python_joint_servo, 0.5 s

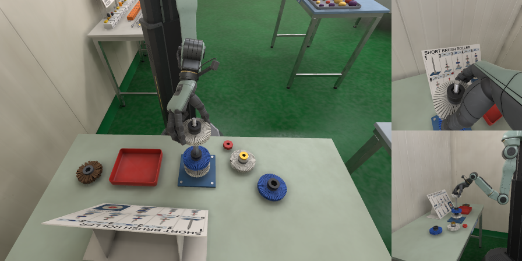R joints 30 0 135 -14 -91 57, 488 -261 274, 49 6 -87, 12 -99 0, 101, tips 19 -2 149, 31 118 151, 8 118 150, -14 51 67. Torso joints 662. Base. Camera 867 -500 783, -55 36 -75, 58 81 -4
arm.servo_j([0.532, 0.000, 2.359, -0.239, -1.585, 0.998])
arm.gripper.move(0.101)
arm.move_thumb(0.019, -0.002, 0.149)
arm.move_index(0.031, 0.118, 0.151)
arm.move_middle(0.008, 0.118, 0.150)
arm.move_ring(-0.014, 0.051, 0.067)
torso.move(0.662)
base.move(0.000, 0.000, 0.000)

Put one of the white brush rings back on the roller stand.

arm.servo_j([0.530, -0.125, 2.188, -0.250, -1.295, 1.074])
arm.gripper.move(0.086)
arm.move_thumb(0.021, 0.020, 0.150)
arm.move_index(0.030, 0.110, 0.152)
arm.move_middle(0.007, 0.106, 0.150)
arm.move_ring(-0.014, 0.051, 0.068)
